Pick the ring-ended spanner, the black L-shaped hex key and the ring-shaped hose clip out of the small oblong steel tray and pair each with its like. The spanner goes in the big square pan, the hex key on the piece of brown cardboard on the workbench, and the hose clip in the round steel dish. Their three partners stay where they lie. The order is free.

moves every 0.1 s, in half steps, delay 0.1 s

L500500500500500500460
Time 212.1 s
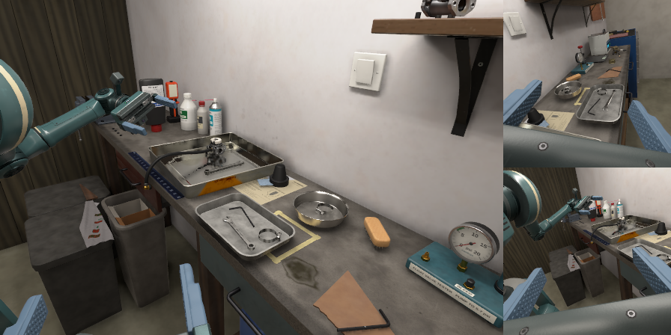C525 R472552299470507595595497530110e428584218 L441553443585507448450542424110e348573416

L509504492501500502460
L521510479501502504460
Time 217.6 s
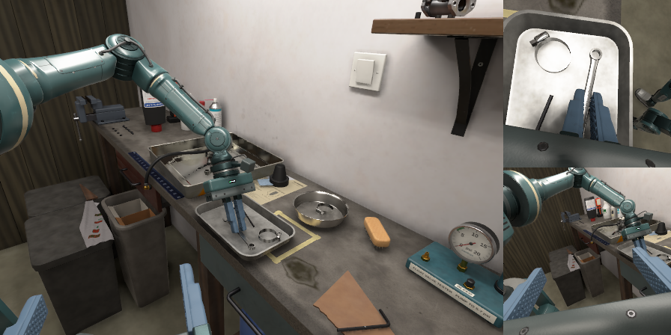C525 R472552299470507595595497530110e428584218 L496605391525586455413499450009e424515436

L500460500
L500454500
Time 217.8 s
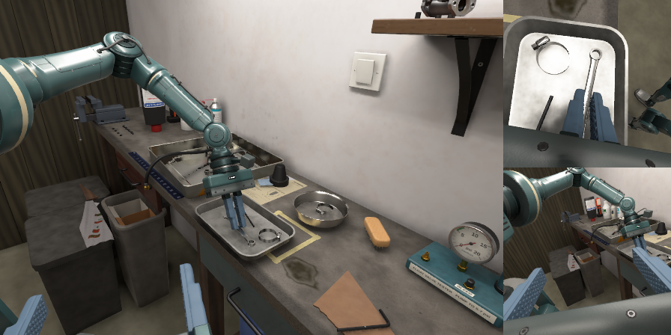C525 R472552299470507595595497530110e428584218 L496602391525586455414499450009e423514437

L500470500
L500490500
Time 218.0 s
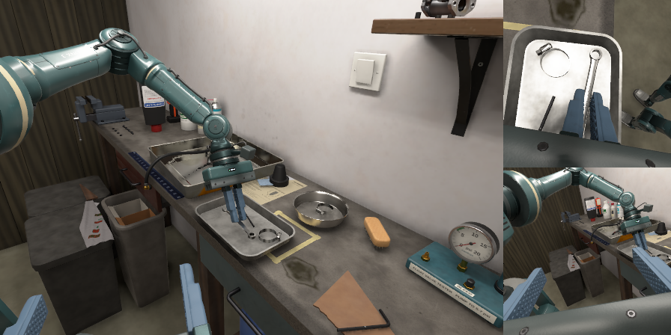C525 R472552299470507595595497530110e428584218 L496597391526586455414500450009e421512437

hold
hold
L500488516500496500500
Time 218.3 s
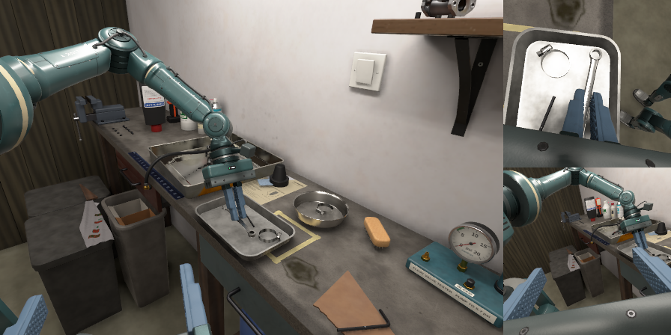C525 R472552299470507595595497530110e428584218 L496597391525586455414499450009e421511437

L498478534500490500500
L498478552500480500500
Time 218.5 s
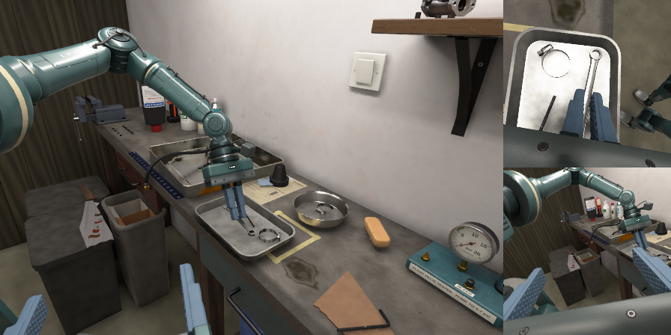C525 R472552299470507595595497530110e428584218 L496596392526586455414499449009e420511438

L495486565500470500500
L496492572500464500500
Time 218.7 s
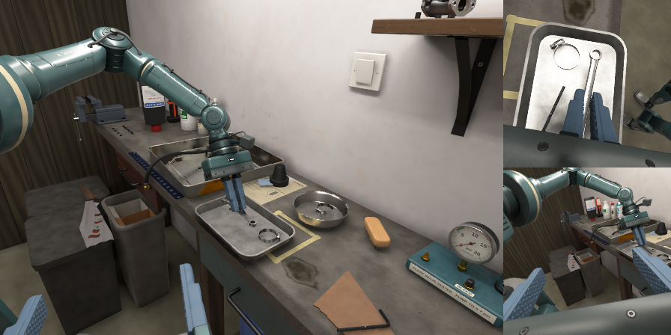C525 R472552299470507595595497530110e428584218 L496593400530586458420499441009e413512440

L495494573500462500500
L495496573502462499500
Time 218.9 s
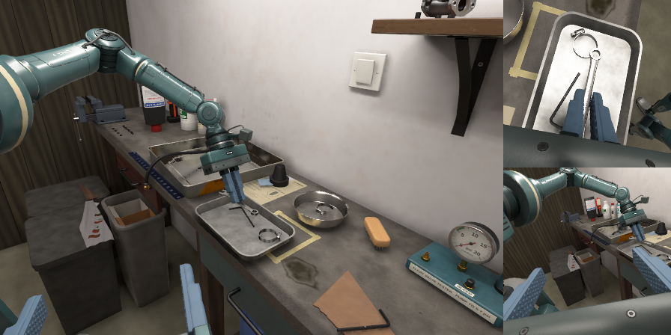C525 R472552299470507595595497530110e428584218 L495592406535585461426499432009e410513441

L496498575503462500500
L497500576501460502500
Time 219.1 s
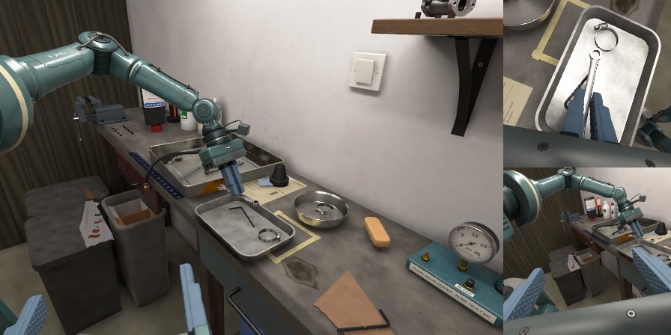C525 R472552299470507595595497530110e428584218 L495592414540585467437500423009e405514443

L497500576501460502500
L495500573500462500500
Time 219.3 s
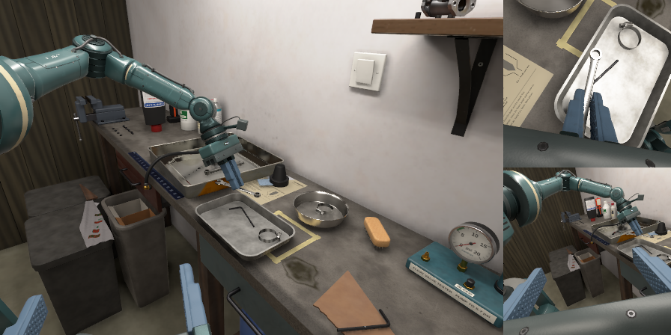C525 R472552299470507595595497530110e428584218 L494591423544586474449500414009e401516444

L495502573500462500500
L496502575500462500500
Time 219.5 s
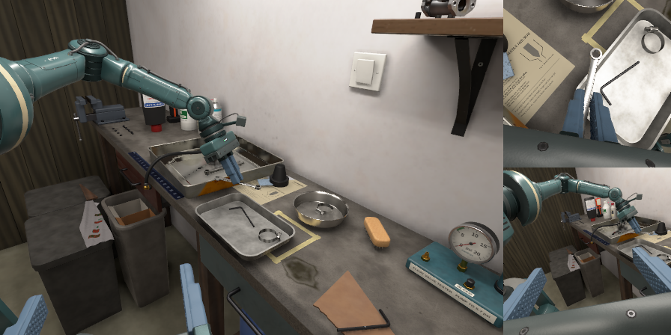C525 R472552299470507595595497530110e428584218 L494591431548586480462500408009e397519445

L496500578501462502500
L494500579501460502500
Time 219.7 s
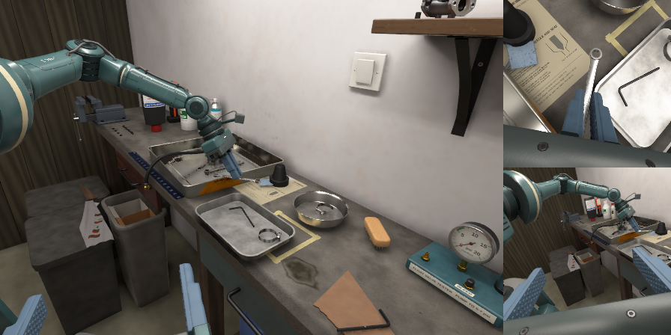C525 R472552299470507595595497530110e428584218 L493592439550585487476499403009e396518445

L490502577500460500500e521444487
L489504579500460500500e541424477
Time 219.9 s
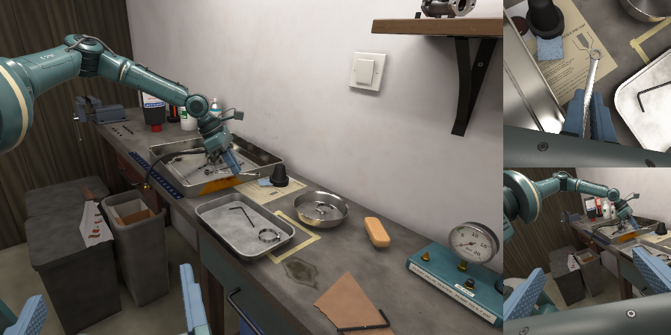C525 R472552299470507595595497530110e428584218 L493592447551586495490500400009e396515445

L492506579503460500500e553430473
L493510577503460500500e557454474
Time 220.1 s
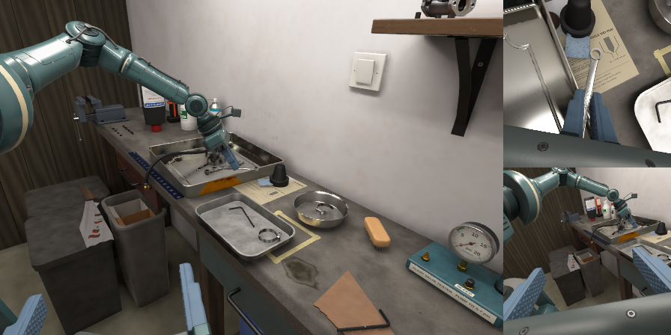C525 R472552299470507595595497530110e428584218 L492592456552586502505499400009e400507442

L492516579501460502500e557472477
L490522574501462502500e557488480
